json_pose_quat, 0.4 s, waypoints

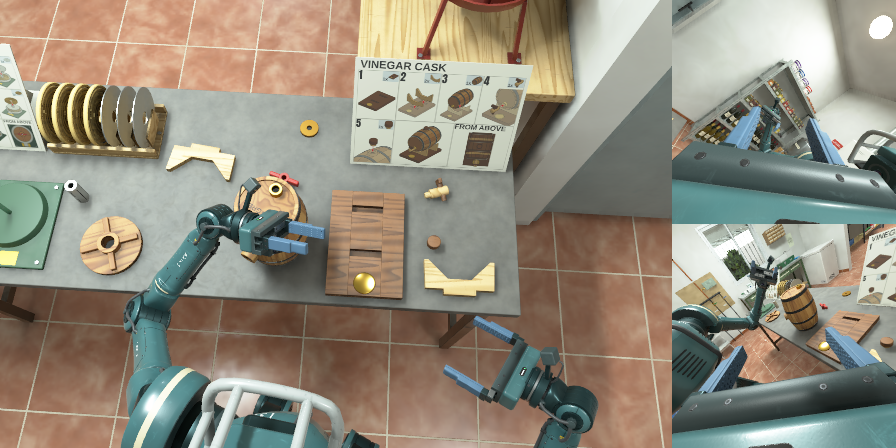R 387 -215 324, 14 97 -20, 95 -19 -25, 110. L 435 122 391, 12 -95 28, -74 10 66, 64. Base. Camera 143 -65 1377, 32 15 -93, 42 -91 0
{"right": {"position": [0.387, -0.215, 0.324], "rotation": [0.469, -0.647, -0.428, -0.422], "gripper": 0.110}, "left": {"position": [0.435, 0.122, 0.391], "rotation": [0.715, 0.564, -0.199, 0.362], "gripper": 0.064}, "base": [0.000, 0.000, 0.000]}

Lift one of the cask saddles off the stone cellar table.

{"right": {"position": [0.387, -0.216, 0.324]}, "left": {"position": [0.463, -0.019, 0.372], "rotation": [0.711, 0.597, -0.240, 0.284]}}
